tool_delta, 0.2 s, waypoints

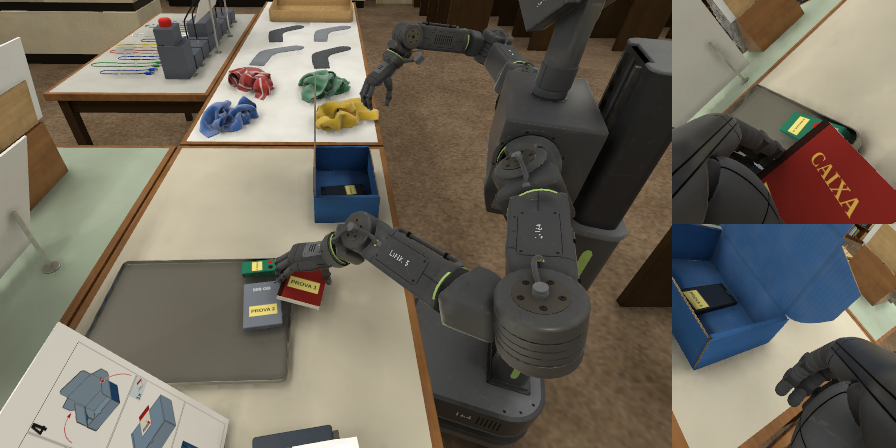R 132 485 1123, 5 100 -7, -90 1 -44, 44, tips 13 11 104, 18 68 105, 3 68 105, -11 69 102, -23 70 92. L -62 594 537, -17 98 12, 96 19 -19, 81, tips 13 14 102, 18 -80 107, 4 -79 105, -10 -79 102, -23 -79 90. Base. Camera 642, 1 65 76, 100 -1 0

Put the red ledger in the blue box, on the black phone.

R500500500500500500501t500499500i500501500m500500500r500500500l500500500 L516502463487504528486t497476504i500507501m500512499r501507501l500499500 B500500500
